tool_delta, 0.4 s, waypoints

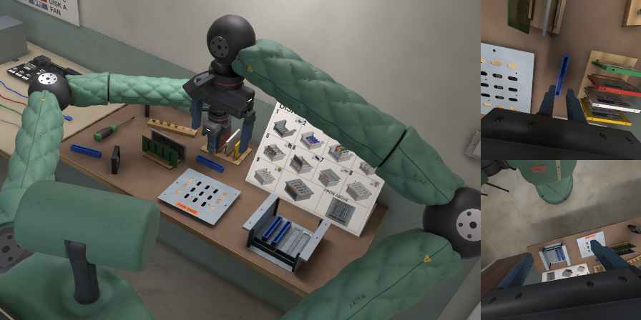R 28 551 784, 0 100 0, -83 0 56, 110. L 33 949 1269, 0 100 0, 50 0 87, 22. Base. Camera 1034, 8 61 79, 99 -13 0

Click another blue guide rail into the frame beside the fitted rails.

R500500500 L501500512500500500514
